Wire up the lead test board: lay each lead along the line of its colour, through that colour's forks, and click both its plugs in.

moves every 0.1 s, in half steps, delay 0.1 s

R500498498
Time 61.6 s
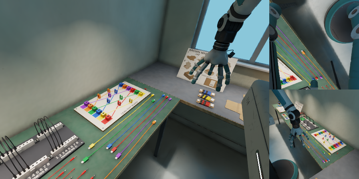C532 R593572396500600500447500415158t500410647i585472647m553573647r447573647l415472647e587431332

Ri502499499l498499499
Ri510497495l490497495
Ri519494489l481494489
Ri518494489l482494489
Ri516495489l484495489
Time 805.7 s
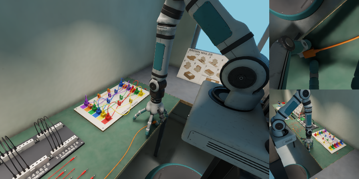C532 R535645392505600495427507568092t500478647i612464629m568593631r485520647l404469641e538481391

hold
Rt500506500r504496501
hold
Rr504497500
hold
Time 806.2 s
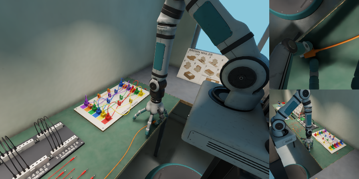C532 R535645392505600495427507568086t500483647i612464629m568593631r488517647l404469641e538481390

hold
Rr501499500
Rr502498500
Rr502498500
Rr502498500
Rr502498500
Rr502498500
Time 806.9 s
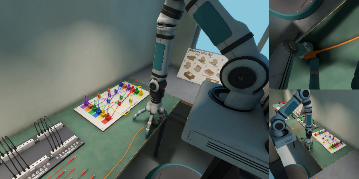C532 R535645392505600495427507568083t500483647i612464629m568593631r491514647l404469641e538481390

Rr502498500
R502500500r502498500
Rt500501499
Rr502498500
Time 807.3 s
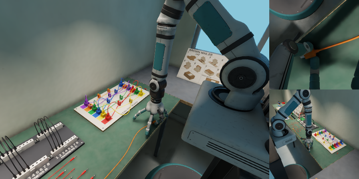C532 R535645392505600495427507568082t500483647i612464629m568593631r493512647l404469641e538481390

Rt500502499
Rr502495499
Rt500503499r502494499
Rr501492498
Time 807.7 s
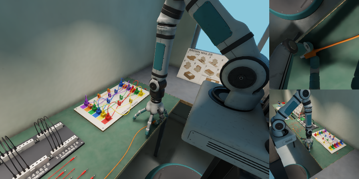C532 R535645392505600495427507568081t500483647i612464629m568593631r493511647l404469641e538481390

Rt500504498r500492497
Rt500505498r499493496
Rt500506498r497495498
Rr496496498
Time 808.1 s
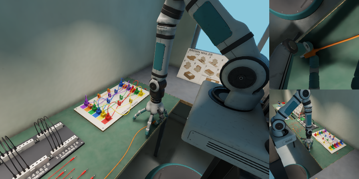C532 R535645392505600495427507568080t500483647i612464629m568593631r493510647l404469641e538481390

Rr497496498
Rt500506497
Rr501495497
Rt500504497r503495497
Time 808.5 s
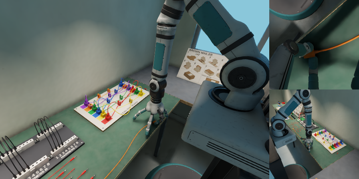C532 R535645392505600495427507568081t500484647i612464629m568593631r490511647l404469641e538481390

Rt500503497r505494497
hold
hold
R502498500
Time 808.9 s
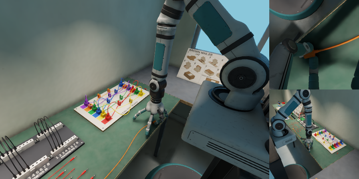C532 R535646392505600495427507568080t500484646i612464629m568593631r492510647l404469641e538481391

R502496500
R502492500
R502486500
R502482498
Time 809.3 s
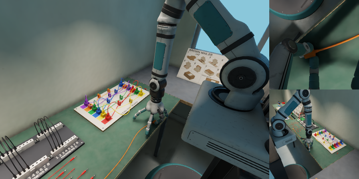C532 R535644392505600495427507568080t500484646i612464629m568593631r492511647l404469641e538481390

R504478498
R502470500
R502464500
R502462500
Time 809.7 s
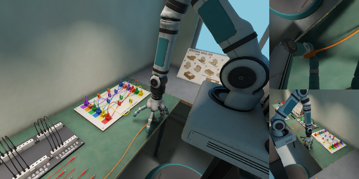C532 R535639392505600495427507568080t500484646i612464629m568593631r492511647l404469641e541476387

R502464500
R502478500
R502492500
hold
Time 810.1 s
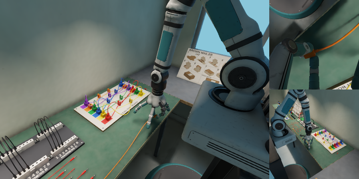C532 R535633392505600495427507568080t500484646i612464629m568593631r492511647l404469641e546470383

hold
R518494524500498500500
R537490548500496500500
R548486563502496502500
R551484570502494502500
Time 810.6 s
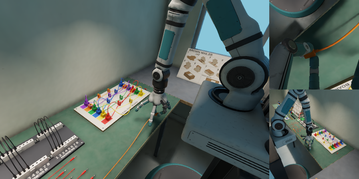C532 R539632397505600495426507567080t500484646i612464629m568593631r492511647l404469641e550470386

R553484572502494500500
R553486570502494500500
R553486570502494500500
R549482571502494500500
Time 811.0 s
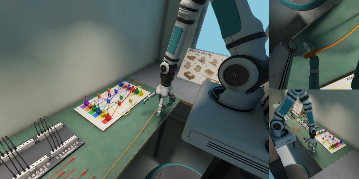C532 R550629413504600496423505563080t500484646i612464629m568593631r492511647l404469641e561468392

R531472572502494500500
R507464569502494498500
R476456560500494498500
R453450549500494500500
